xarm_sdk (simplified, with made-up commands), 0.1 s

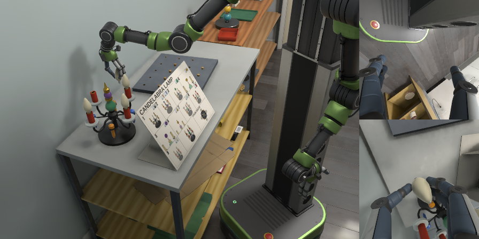R 491 -668 966, -13 22 -97, -46 85 26, 26, tips 0 -21 145, 12 22 146, -12 22 147. L 20 221 665, -39 0 -92, -92 0 39, 126, tips 0 75 145, 12 -74 147, -12 -74 147. Base. Camera 943 753 1810, -38 -69 -62, -84 53 -7
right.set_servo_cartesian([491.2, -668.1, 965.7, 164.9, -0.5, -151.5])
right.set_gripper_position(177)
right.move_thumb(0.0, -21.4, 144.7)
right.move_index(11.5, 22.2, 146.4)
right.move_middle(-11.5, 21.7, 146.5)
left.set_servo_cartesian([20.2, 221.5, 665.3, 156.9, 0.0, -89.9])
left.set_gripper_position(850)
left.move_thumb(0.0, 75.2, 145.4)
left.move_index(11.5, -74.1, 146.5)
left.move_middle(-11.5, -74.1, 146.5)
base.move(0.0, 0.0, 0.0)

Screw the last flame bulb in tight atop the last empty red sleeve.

right.set_servo_cartesian([545.2, -639.4, 995.2, 164.5, -0.3, -146.0])
right.set_gripper_position(78)
right.move_thumb(0.0, -8.0, 140.1)
right.move_index(11.5, 10.6, 142.8)
right.move_middle(-11.5, 10.9, 143.2)
left.set_servo_cartesian([19.9, 221.3, 665.3, 156.9, 0.0, -89.9])
base.move(0.2, 0.1, 0.0)
